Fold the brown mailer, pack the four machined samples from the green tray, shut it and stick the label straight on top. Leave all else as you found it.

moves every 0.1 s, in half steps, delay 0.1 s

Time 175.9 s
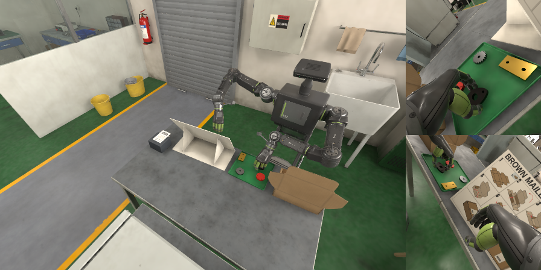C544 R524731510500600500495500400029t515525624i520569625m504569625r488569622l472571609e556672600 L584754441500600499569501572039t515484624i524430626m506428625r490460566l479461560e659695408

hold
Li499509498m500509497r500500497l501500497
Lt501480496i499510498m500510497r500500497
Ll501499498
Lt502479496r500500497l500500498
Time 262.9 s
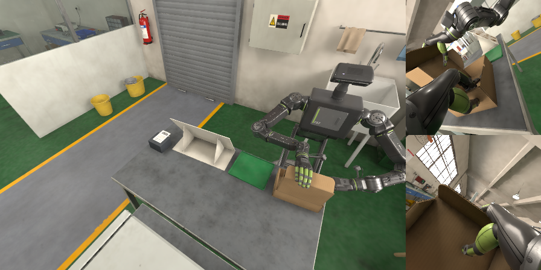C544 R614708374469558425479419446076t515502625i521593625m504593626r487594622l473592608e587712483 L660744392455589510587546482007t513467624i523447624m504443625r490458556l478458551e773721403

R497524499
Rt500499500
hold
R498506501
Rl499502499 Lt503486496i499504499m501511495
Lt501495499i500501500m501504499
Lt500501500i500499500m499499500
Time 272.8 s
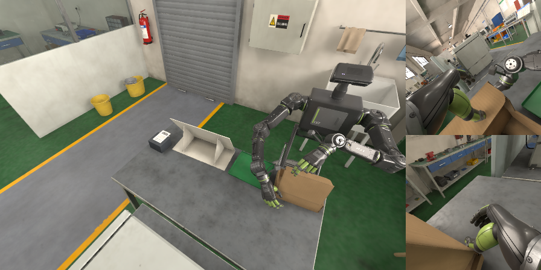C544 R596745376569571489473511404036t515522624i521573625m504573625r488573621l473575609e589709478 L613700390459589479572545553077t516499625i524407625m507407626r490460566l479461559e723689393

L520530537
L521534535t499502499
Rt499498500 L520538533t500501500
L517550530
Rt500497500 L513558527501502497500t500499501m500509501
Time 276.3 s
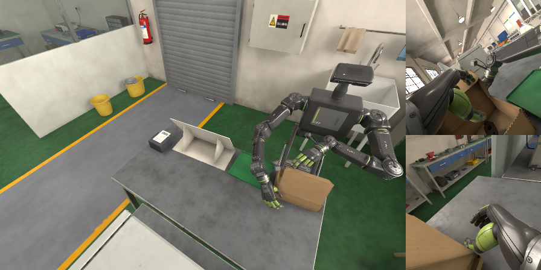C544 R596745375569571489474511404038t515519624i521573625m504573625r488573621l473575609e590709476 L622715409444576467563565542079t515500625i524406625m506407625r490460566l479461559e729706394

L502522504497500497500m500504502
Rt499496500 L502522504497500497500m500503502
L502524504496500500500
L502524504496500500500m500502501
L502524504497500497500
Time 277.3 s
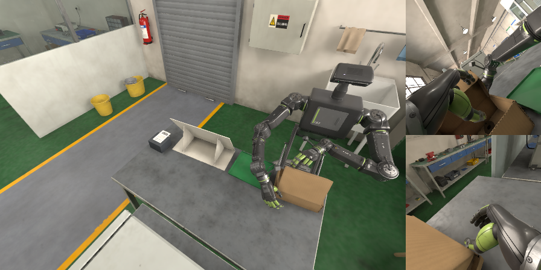C544 R596745375569571489474511404038t515520624i521573625m504573625r488573621l473575609e590709476 L623720412439567457558574533080t515500625i524406625m506405625r490460566l479461559e730713397

hold
L498510496
hold
Rt500498500 L498508496501502493500t500493500i500509500m500510500
Rt500499500 L499504492499508487500t500489500i500512500m500512500
L500498489498514479500t500489500i500512500m500512500
L503496486496520474500t500490500i500512500m500512500e521438476
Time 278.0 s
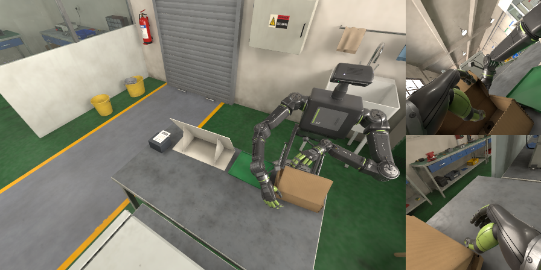C544 R596745375569571489474511404037t515520624i521573625m504573625r488573621l473575609e590709476 L623720412440568458563573528065t515493625i524415625m507410625r490460566l479461559e732710395

Rt499499501 L504494483494524470500t500491500i500512500m499512501e524426475
L504494483494526470500t500491500i500512500m499512501e524424479
L504496483493526468500t500491500i500511500m499512501e521418483
L504496483493524468500t500490500i500505500m499512500
L503496481493522468500t500491500i500504500m499513500
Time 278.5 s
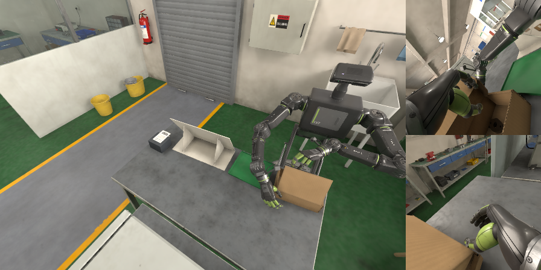C544 R595746376569571489474511404038t515520625i521573625m504573625r488573621l473575609e590709476 L624718410449579465583556506037t515479625i524433625m507421626r490460566l479461559e736690390

Rt500500499 L501494482493522468500t500496500m499513500
L499494483493522466500m499502500
L498494484490522465500t501493498i499504499m499503499r500500499l500500499
L498494486490520465500t501486496i499506498m499505498r500500497l500500497
L497494488490520465500t502482494i499508497m499508498
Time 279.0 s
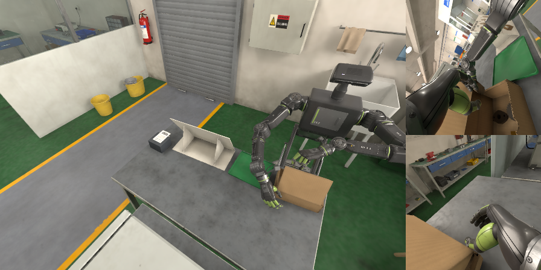C544 R595745375569571489474511404036t515522624i521573625m504573625r488573621l473575609e590709476 L624715407466588467594530482021t515470624i523437625m507429624r490460565l479461559e733666393

L495494489489522468500t501487496r500500497l501500497
Rt500498500 L495494489490522472500t501495499i500502500m500505500r500500497l501499498
L496494491489524474500t500501501i500499501m500501501r500500497l501499498
L495488498490526476500t499516505i501492503m500499503r500500502l500500502
Rt500501500 L496490502489528479500r500501503
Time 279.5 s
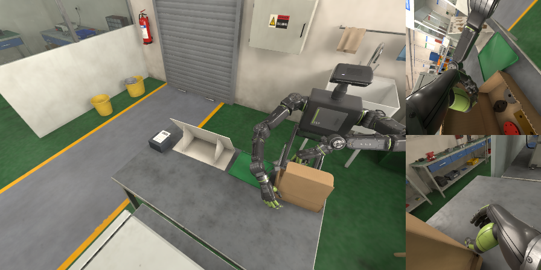C544 R595746375569571489474511404037t515520624i521573625m504573625r488573621l473575609e590709476 L623714405481591464593504463001t517456620i523443623m506437623r490460561l479460555e727657397

L496492500489528479500t499512503
L497492499491526478500i500498500r500500502l500500502
L497492499491526478500
L499494498489526479500l500500502e462500513
L499496498491522482500r500499501
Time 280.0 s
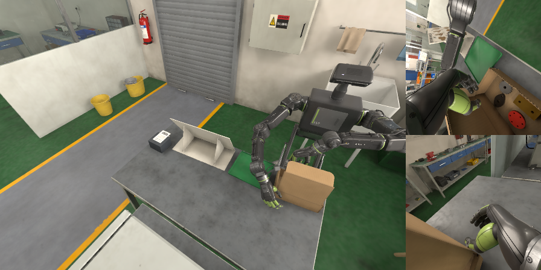C544 R595746375569571489474511404036t515521624i521573625m504573625r488573621l473575609e589709477 L622712404491591459579482442020t515471624i524435625m506435626r491460565l479460558e718658399

L501496497495516489500
L506498498504510500500
L507498495510506509500
L507498495514506512500
L507500495514506512500
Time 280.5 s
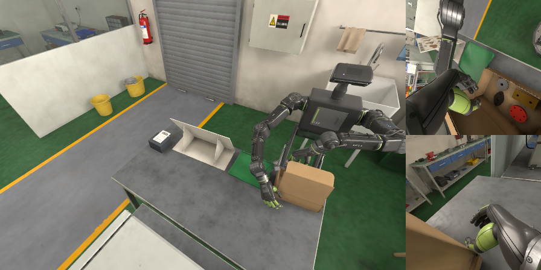C544 R595746375569571489474511404036t515521624i521573625m504573625r488573621l473575609e590709477 L622712403489591461569479431021t515471624i524435625m506435626r491460566l479460560e717662398

L505500496514506512500
L505500496511506511500
hold
hold
hold
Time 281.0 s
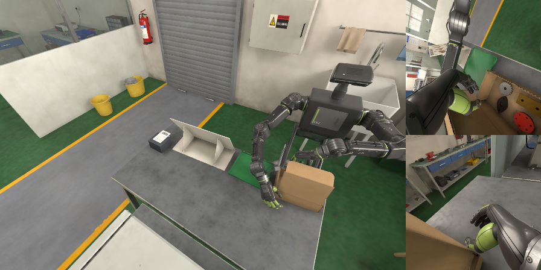C544 R595746375569571489474511404036t515521624i521573625m504573625r488573621l473575609e589709477 L622713402480593470567490426021t515471624i524435625m506435626r491460566l479460560e720667396

hold
hold
L504498500
L507498501501500502500
hold
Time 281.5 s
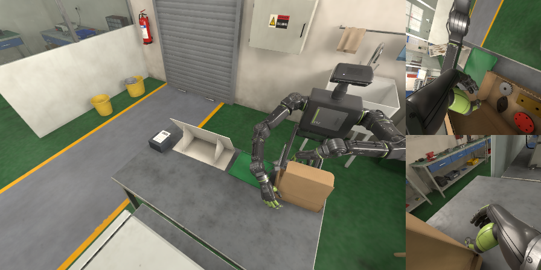C544 R595746375569571489474511404036t515521624i521573625m504573625r488573621l473575609e589709477 L622713403480593470567490426021t515471624i524435625m506435626r491460566l479460560e720667396

hold
hold
L517492521t500508500i500492500m500492500e513488499
L534484540502498499500t500520500i500480500m500480500e527476497
L540476544504494500500t500523500i500477500m500478500
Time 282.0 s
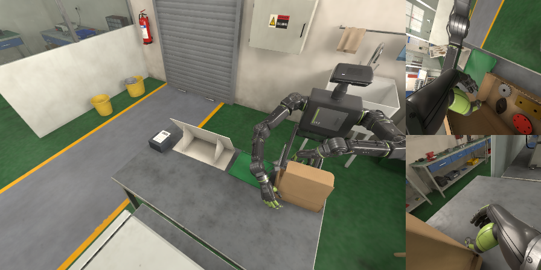C544 R595746375569571489474511404036t515521624i521573625m504573625r488573621l473575609e589709477 L625711407480593470567491426037t515479625i524427626m506427626r491460566l479460560e724664395

L539470538508486503500m500484500
L533460523516470507500
L529452507523456508500
L527448502527450508500e549460508
L524446501528448510500
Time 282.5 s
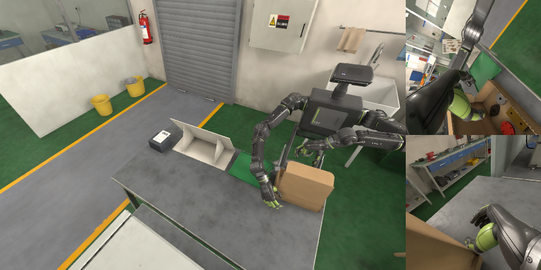C544 R595746375569571489474511404036t515521624i521573625m504573625r488573621l473575609e590709477 L633702412482596478584503446069t515496624i524411625m506411626r491460566l479460560e734658395

L518450497526448511500
L509456490525448509500
L488464477523446508500
L470468463518444506500e478454526
L452474453516444502500e456456529
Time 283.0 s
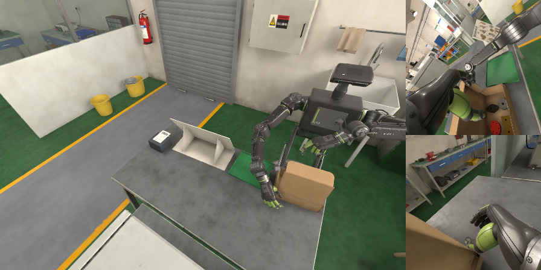C544 R596746375569571489474511404036t515522624i521573625m504573625r488573621l473575609e590709477 L632690407481598491598519500070t515496624i524411625m506411626r491460566l479460560e741644400

L446478447516442502500
L443482446514442503500
L445482445512444504500
L449488445512452504500
L457498448508462503500e439504519
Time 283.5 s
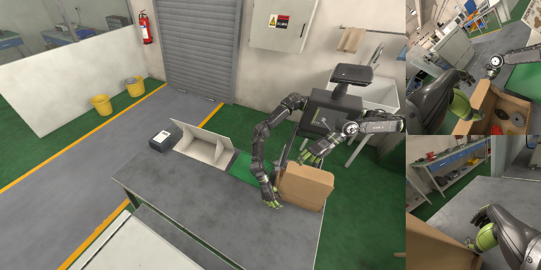C544 R595746375569571489474511404036t515522624i521573625m504573625r488573621l473575609e590709477 L619686394483598495587518546070t515496624i524411625m506411626r491460566l479460560e727639406

L469516450505478502500e452516509
L478524457501492502500e466526497
L490518476e482522492
L500504494
hold
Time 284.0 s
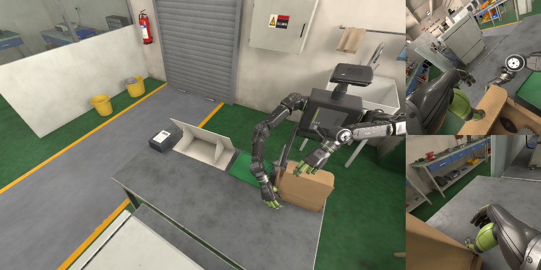C544 R595746375569571489474511404036t515522624i521573625m504573625r488573621l473575609e589709477 L612690384482598496579517558070t515496624i524411625m506411626r491460566l479460560e717642408

hold
L505512507
L509528511
L512532519501500497500
L514526524502500495500
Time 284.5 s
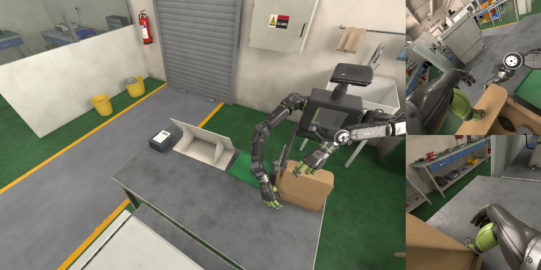C544 R595746375569571489474511404036t515522624i521573625m504573625r488573621l473575609e589709477 L613694386483598496580516558070t516496624i524411625m506411626r491460566l479460560e718642408

L516522528504500494500
L516520528505500496500t499500500
L516522528506500493500
L515524526505500491500
L513526527505500491500t499501500e493500503
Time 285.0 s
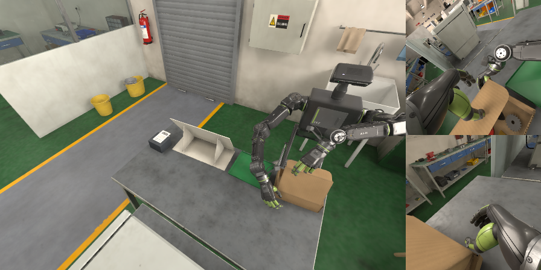C544 R595746375569571489474511404036t515522624i521573625m504573625r488573621l473575609e589709477 L616700393488599500580510559069t515495625i524411625m506411626r491460566l479460560e718642408

L513528525507500491500e491502504
L512528523507500491500
L511530521507500491500t500501500
L511530521509500490500
L510532520507500491500t501501500
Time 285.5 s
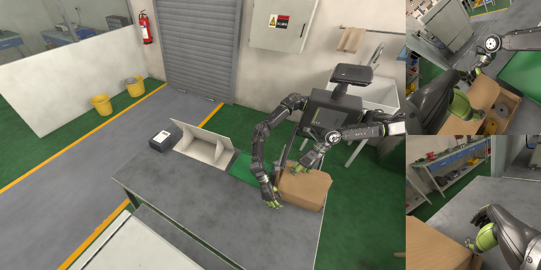C544 R595746375569571489474511404036t515522624i521573625m504573625r488573621l473575609e589709477 L619708400498600507580498559071t514496624i524409625m506411626r491460566l479460560e716643408

L512534519500500500500
L515534520493500509500i500502500e508500494
L514534518489500515500t499495500i500503500m500502499e512508488
L512538514489502515500t499490500i500505500m500504499r499500498l500500498e511522480
L510542509489502515500r499500497e509536475
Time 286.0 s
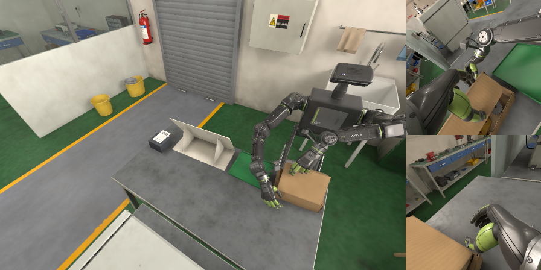C544 R595745375569571489474510404036t515522624i521573625m504573625r488573621l473575609e589709477 L621716404492600502580505560073t516499624i524409625m506412625r491459566l479460560e717644407

L507538506491500515500i500505501m500503500l500500497e508542473
L505526502495500509500t499494500i500503500m500501500r500500497e503532481
Lt498496500m501500500r500500497l501500498
Lt498497500i500501500m500499500r500499498l500499498
Lt498498500l500500499
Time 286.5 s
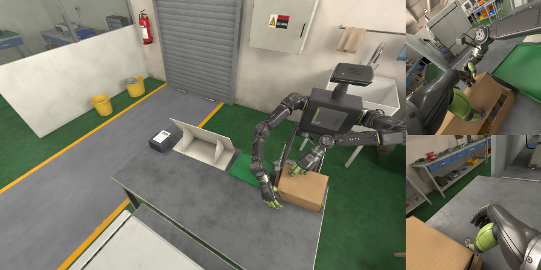C544 R595746375569571489474511404036t515522624i521573625m504573625r488573621l473575609e590709477 L622723405484599497580515559067t516496624i524412625m506414625r490460561l479460555e719650402

L501502497498500501500t498499500i500500501m500499500r500500501l500500501
R510498502 L503510497494500507500r500500502
R515496505 L504518498490500513500m500499500r500500502
R511498506 L506522500489500515500t498498500r500500502l501501501
R508498503 L507522501489500515500l501501501
Rt502496501 L508520503489500515500t499498501r500500502l501500501
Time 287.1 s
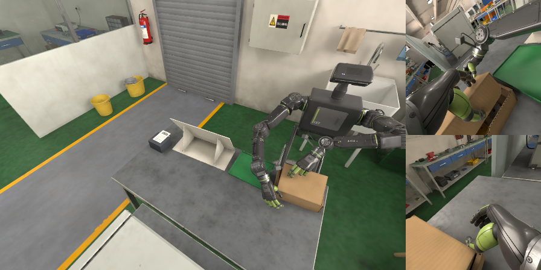C544 R597745376569571489474510404033t514524624i521573625m504573625r488573621l473575609e589709478 L622726405477597492578524558070t516497624i524411626m506413625r490459563l478460557e720654400

Rt502495501 L509518505488500514500l500500501e502530488
Rt502495501 L508520503490500513500t499498500i500499499m500497500r500500502l500500502e501528491
Rt502495501 L506518504490500513500i500499500
Rt502495501 L504510500493500509500t498497500
Rt502494500 Lr500500501
